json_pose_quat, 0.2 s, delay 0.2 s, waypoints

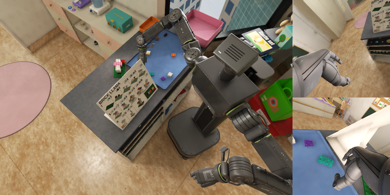R 242 -526 84, -13 6 -99, 62 78 -3, 27, tips 13 11 92, 13 65 91, 5 37 61, -8 34 55, -18 33 49. L 381 299 361, 0 0 -100, -97 26 0, 30, tips 13 -10 104, 12 -69 105, 5 -37 63, -8 -34 55, -17 -32 50. Base. Camera 555 240 1157, -16 -42 -89, -89 45 -6
{"right": {"position": [0.242, -0.526, 0.084], "rotation": [0.070, -0.331, -0.941, -0.009], "gripper": 0.027, "thumb": [0.013, 0.011, 0.092], "index": [0.013, 0.065, 0.091], "middle": [0.005, 0.037, 0.061], "ring": [-0.008, 0.034, 0.055], "little": [-0.018, 0.033, 0.049]}, "left": {"position": [0.381, 0.299, 0.361], "rotation": [0.002, 0.610, -0.793, 0.000], "gripper": 0.030, "thumb": [0.013, -0.010, 0.104], "index": [0.012, -0.069, 0.105], "middle": [0.005, -0.037, 0.063], "ring": [-0.008, -0.034, 0.055], "little": [-0.017, -0.032, 0.050]}, "base": [0.000, 0.000, 0.000]}

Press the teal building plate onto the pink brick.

{"right": {"position": [0.227, -0.476, 0.078], "rotation": [0.086, -0.225, -0.970, -0.022], "gripper": 0.029, "thumb": [0.013, 0.011, 0.090], "index": [0.013, 0.067, 0.091], "middle": [0.005, 0.037, 0.063], "little": [-0.018, 0.033, 0.050]}, "left": {"rotation": [0.003, 0.610, -0.793, 0.001], "thumb": [0.012, -0.010, 0.105], "ring": [-0.008, -0.034, 0.054]}}
